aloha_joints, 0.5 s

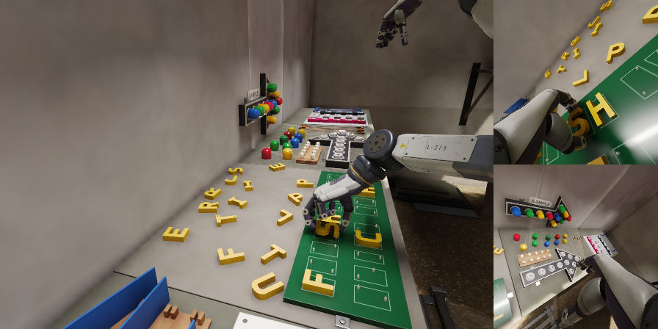R joints 99 10 -76 100 -116 102 -96, 516 59 461, 0 0 -100, 100 0 0, 96, tips 15 -12 123, 21 106 124, 4 106 125, -13 107 122, -28 104 102. L joints -54 12 23 128 -9 -60 56, 171 458 37, -10 7 -99, -57 -82 0, 50, tips 15 -16 124, 23 -81 125, 6 -81 125, -10 -42 56, -22 -41 51. Torso joints 882. Base. Camera -345 784 413, 91 -22 -34, -25 -97 -3
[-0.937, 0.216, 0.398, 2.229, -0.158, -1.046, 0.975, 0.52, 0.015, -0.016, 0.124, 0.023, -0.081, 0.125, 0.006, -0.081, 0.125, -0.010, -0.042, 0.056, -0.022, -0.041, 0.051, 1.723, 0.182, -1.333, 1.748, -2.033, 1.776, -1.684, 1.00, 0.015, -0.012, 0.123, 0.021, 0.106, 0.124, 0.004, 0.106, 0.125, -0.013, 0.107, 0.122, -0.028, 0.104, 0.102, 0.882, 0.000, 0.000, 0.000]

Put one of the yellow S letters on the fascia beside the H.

[-0.920, 0.206, 0.385, 2.189, -0.179, -1.018, 0.979, 0.37, 0.016, -0.032, 0.121, 0.023, -0.072, 0.124, 0.006, -0.073, 0.123, -0.010, -0.042, 0.056, -0.021, -0.041, 0.051, 1.723, 0.182, -1.333, 1.748, -2.033, 1.776, -1.684, 1.00, 0.015, -0.012, 0.123, 0.021, 0.106, 0.124, 0.004, 0.106, 0.125, -0.013, 0.107, 0.122, -0.028, 0.104, 0.102, 0.882, 0.000, 0.000, 0.000]
